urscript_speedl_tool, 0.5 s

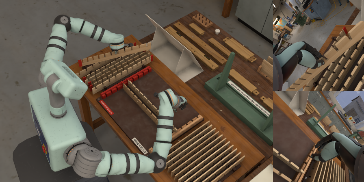R 205 1433 1020, 0 100 0, 80 0 60, 20, tips 12 23 105, 18 56 105, 3 56 105. L -128 1453 1442, 1 100 2, 34 1 -94, 2, tips 12 -32 104, 18 -46 106, 3 -47 105. Base. Camera 1585, 0 78 62, 100 0 0

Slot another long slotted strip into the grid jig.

speedl(in_tool([-0.001, 0.000, 0.000, 0.00, 0.00, 0.00]), a=5) # right
rq_move(192) # right
set_thumb([0.000, 0.000, 0.000]) # right
set_index([0.000, 0.000, 0.000]) # right
set_middle([0.000, 0.000, 0.000]) # right
speedl(in_tool([0.075, 0.190, -0.017, 0.03, 0.01, 0.70]), a=5) # left
rq_move(255) # left
set_thumb([0.000, 0.000, 0.000]) # left
set_index([0.000, 0.000, 0.000]) # left
set_middle([0.000, 0.000, 0.000]) # left
set_base([0.000, 0.000, 0.000])
